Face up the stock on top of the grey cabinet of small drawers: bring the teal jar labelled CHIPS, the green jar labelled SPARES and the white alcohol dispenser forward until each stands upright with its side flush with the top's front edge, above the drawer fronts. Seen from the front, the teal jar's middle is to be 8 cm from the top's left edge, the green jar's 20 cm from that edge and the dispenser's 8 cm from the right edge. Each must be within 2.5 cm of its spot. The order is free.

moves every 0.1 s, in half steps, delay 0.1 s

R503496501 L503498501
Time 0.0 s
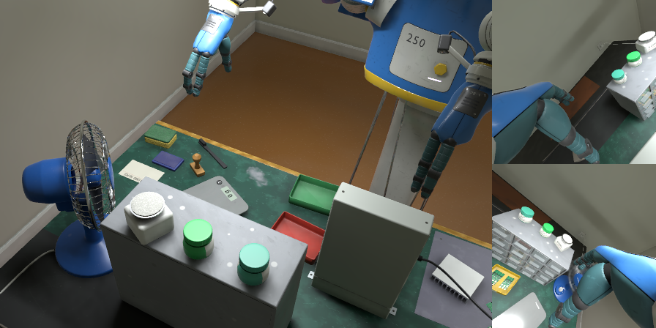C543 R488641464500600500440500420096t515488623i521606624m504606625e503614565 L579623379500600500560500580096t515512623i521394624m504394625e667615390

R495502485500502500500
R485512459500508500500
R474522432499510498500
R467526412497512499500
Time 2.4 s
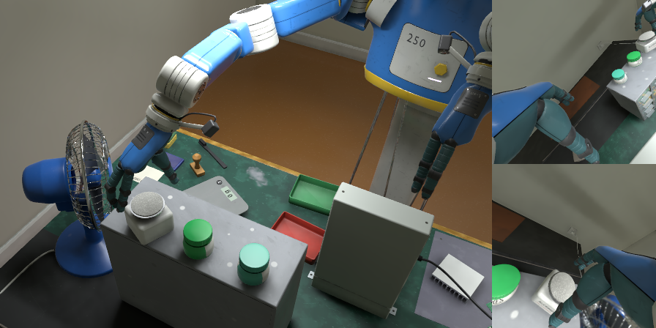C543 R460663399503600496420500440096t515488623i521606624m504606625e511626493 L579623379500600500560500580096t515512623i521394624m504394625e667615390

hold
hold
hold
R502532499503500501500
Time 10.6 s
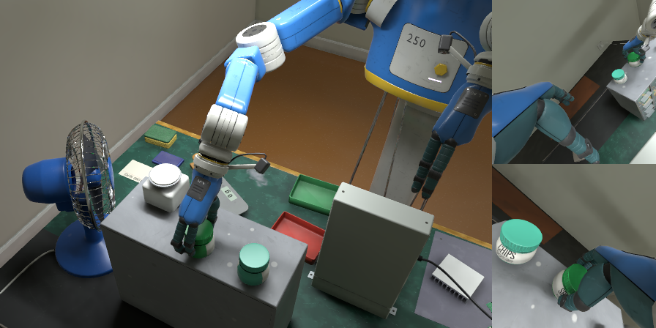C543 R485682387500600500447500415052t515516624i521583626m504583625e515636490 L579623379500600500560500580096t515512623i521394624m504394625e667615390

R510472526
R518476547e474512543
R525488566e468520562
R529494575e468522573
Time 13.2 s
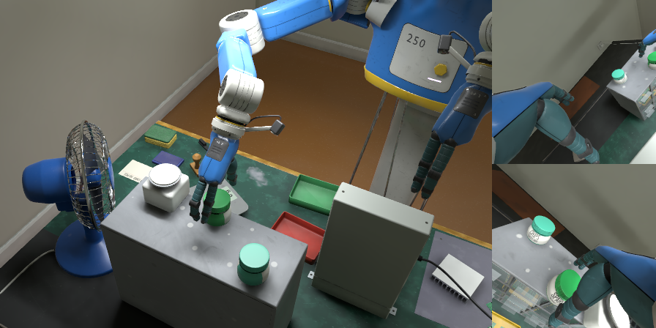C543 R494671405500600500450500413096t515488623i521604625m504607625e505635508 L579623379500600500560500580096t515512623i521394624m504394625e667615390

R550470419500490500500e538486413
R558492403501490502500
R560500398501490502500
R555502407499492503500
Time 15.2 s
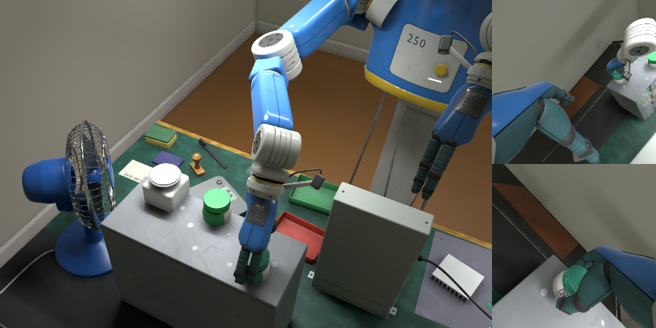C543 R512682373500600499461499408055t515513624i521581625m504584625e524636480 L580623379500600500560500580096t515512623i521394624m504394625e667615390

Rt500501500i500498500m500501500
Rt500508499i500495499m500501499
Rt501516498i500492499m500501499
Rt501516498i500491499m500497499
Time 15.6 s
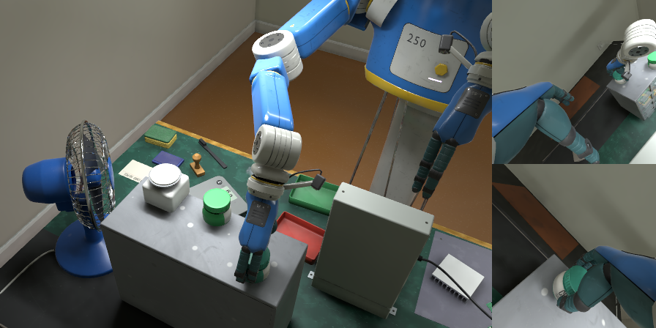C543 R512682373500600500462500408053t515514624i521581625m504583625e525635480 L580623379500600500560500580096t515512623i521394624m504394625e667615390

R500496504t502516498i499488499m500495500e505506497
R503484510i499487499m500494500e500504500
R506472517
R513470536t501516498m500495499
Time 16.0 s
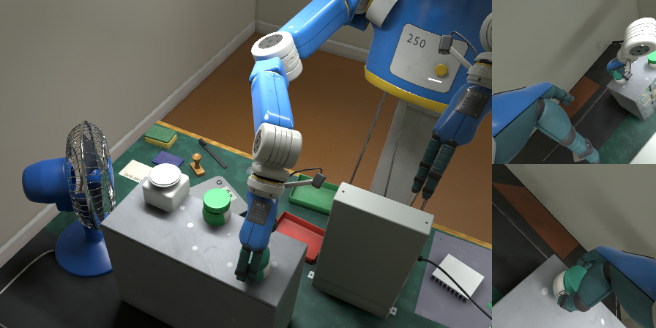C543 R513679374500600500462500408051t515515624i521580626m504582625e524636481 L580623379500600500560500580096t515512623i521394624m504394625e667615390

R519482558
R526492574
R528496577
R524506564
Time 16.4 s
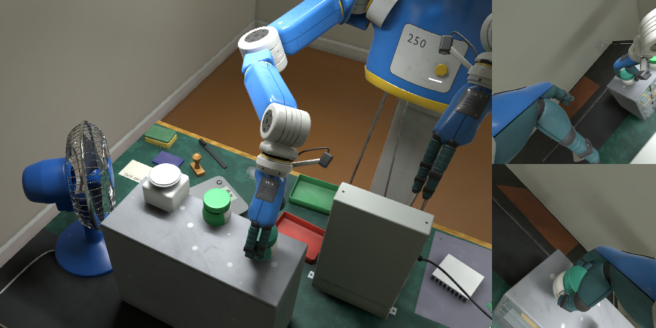C543 R518677389500600499462499408051t515515624i521580626m504581625e515639493 L580623379500600500560500580096t515512623i521394624m504394625e667615390

R515514546
R509520524e497520517
R505518511
R504510503
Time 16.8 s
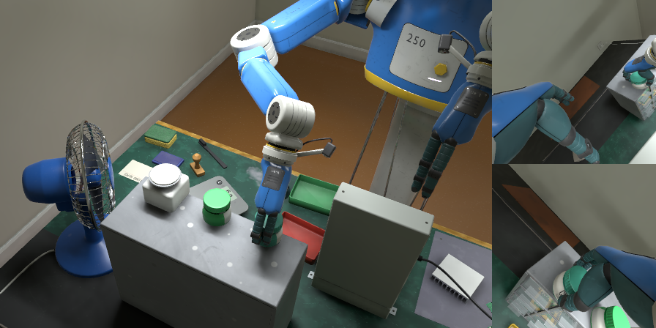C543 R520681393500600500462500408051t515515624i521580626m504581625e513643498 L579623379500600500560500580096t515512623i521394624m504394625e667615390

hold
hold
hold
hold
R499498503t501508499i500494499m500498499
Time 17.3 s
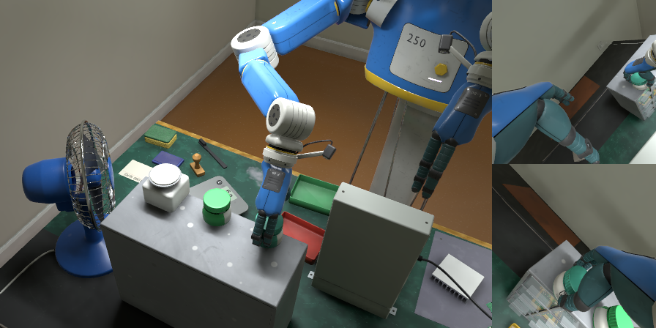C543 R520682393500600500462500408051t515514624i521580626m504581625e513643498 L580623379500600500560500580096t515512623i521394624m504394625e667615390

R499494503t500501500i500500501m500500501
Rt500498500i500502500m500502500
Rt500496500i500504500m500504500
Rt500489500i500510500m500510500
Rt500478499i500521499m500521500
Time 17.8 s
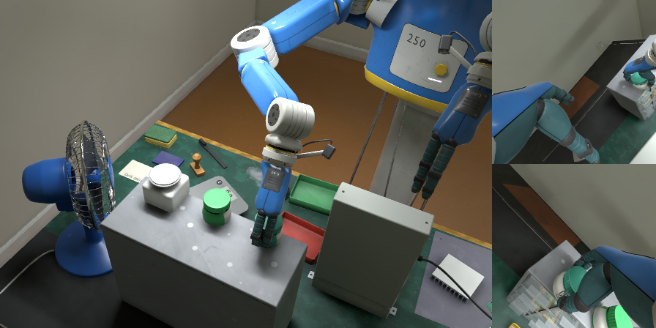C543 R520681393500600500462500408061t515510624i521585626m504586625e513643498 L580623379500600500560500580096t515512623i521394624m504394625e667615390

Rt500477498i500521498m500520500
R501486502t500484498
R501462502
R503436505
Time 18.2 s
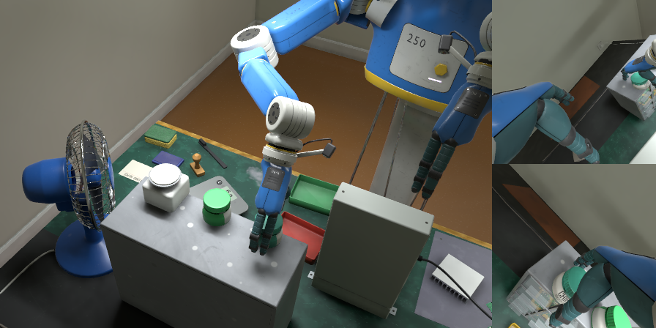C543 R520678393500600500462500408096t515487623i521605624m504605625e512641498 L580623379500600500560500580096t515512623i521394624m504394625e667615390

R503416516
R504412536t501501500e484470512
R507424561
R508440581
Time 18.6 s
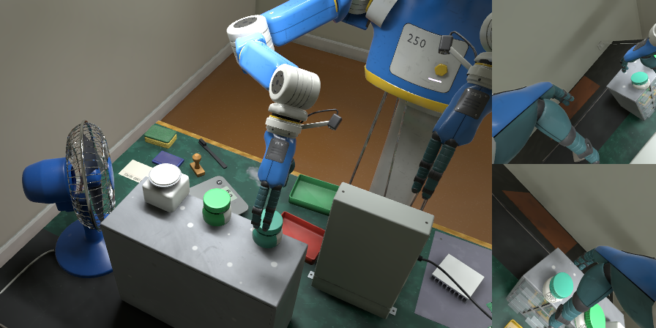C543 R521661401500600499462499408096t515488623i521606624m504606625e508635501 L580623379500600500560500580096t515512623i521394624m504394625e667615390

R507446590
R507452588
R508456576
R507468556
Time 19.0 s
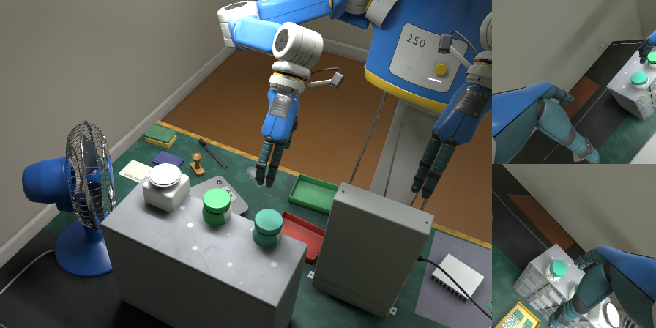C543 R522651418500600499462499408096t515488623i521606624m504606625e503631513 L579623379500600500560500580096t515512623i521394624m504394625e667615390

R505484529
R502494508
hold
hold
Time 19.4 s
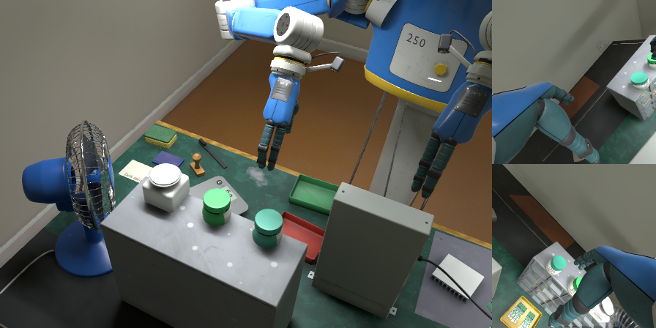C543 R522650420500600500462500408096t515488623i521606624m504606625e502630516 L579623379500600500560500580096t515512623i521394624m504394625e667615390

hold
hold
hold
hold
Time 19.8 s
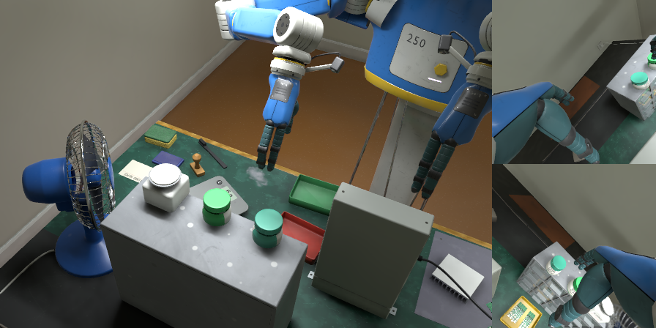C543 R522650420500600500462500408096t515488623i521606624m504606625e502630516 L579623379500600500560500580096t515512623i521394624m504394625e667615390

hold
hold
hold
hold
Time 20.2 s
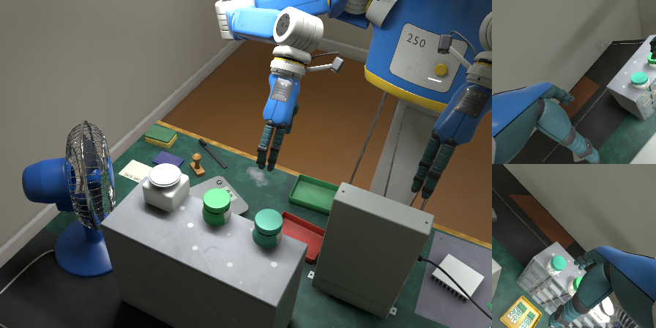C543 R522651420500600500462500408096t515488623i521606624m504606625e502630516 L579623379500600500560500580096t515512623i521394624m504394625e667615390

hold
hold
hold
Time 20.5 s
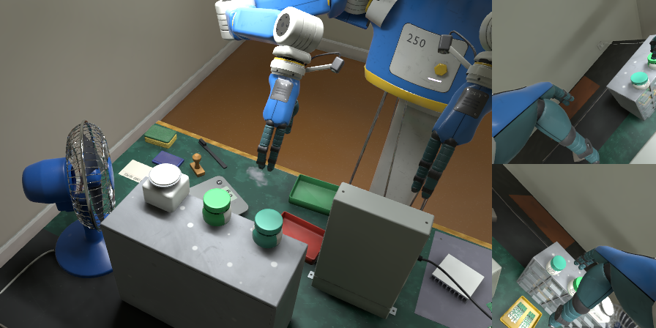C543 R522650420500600500462500408096t515488623i521606624m504606625e502630516 L579623379500600500560500580096t515512623i521394624m504394625e667615390

hold
hold
hold
hold
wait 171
done
